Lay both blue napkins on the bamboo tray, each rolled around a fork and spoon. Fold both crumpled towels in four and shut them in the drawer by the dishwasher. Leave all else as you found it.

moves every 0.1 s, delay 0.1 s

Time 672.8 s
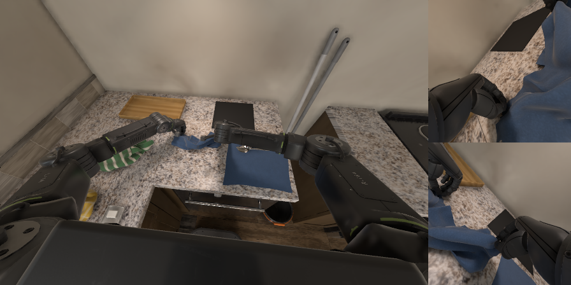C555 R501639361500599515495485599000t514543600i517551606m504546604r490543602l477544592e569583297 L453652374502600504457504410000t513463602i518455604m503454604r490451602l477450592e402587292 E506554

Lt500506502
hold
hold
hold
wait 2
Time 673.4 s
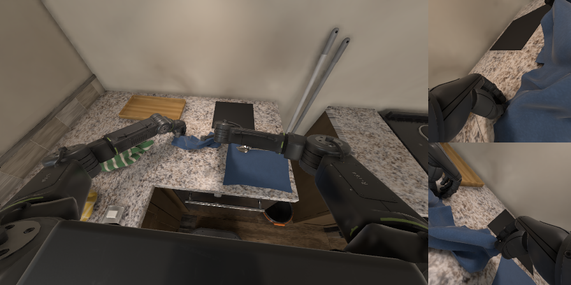C555 R501639361500599515495485599000t514543600i517551606m504546604r490543602l477544592e569583297 L453653374502600504457504410005t513469604i518452605m503452605r490451602l477450592e402587292 E506554

hold
L501500499
L501501499
L501502498
L501502498
L501502498
Lt500501500
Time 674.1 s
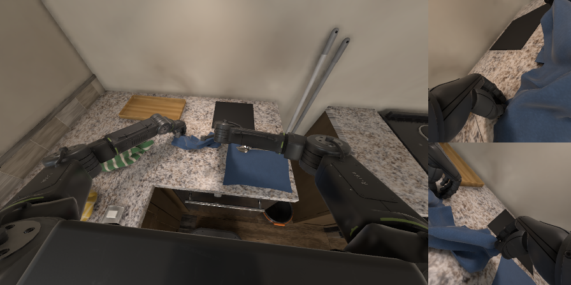C555 R501639361500599515495485599000t514543600i517551606m504546604r490543602l477544592e569583297 L453654375502600504457504410004t513469604i518452605m503452605r490451602l477450592e402588293 E506554

hold
Lt500502501
hold
hold
Lt501502501
hold
hold
hold
Lt501503500
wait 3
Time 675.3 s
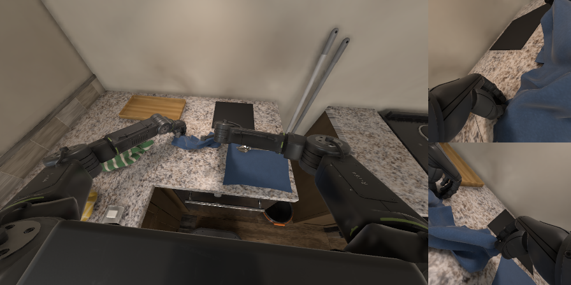C555 R501639361500599515495485599000t514543600i517551606m504546604r490543602l477544592e569583297 L453654375502600504457504410005t512470604i518452605m503452605r490451602l477450592e403588293 E506554

hold
L500502499
L499501500t502503501
L498501502
L496500505
L494500507t500502501
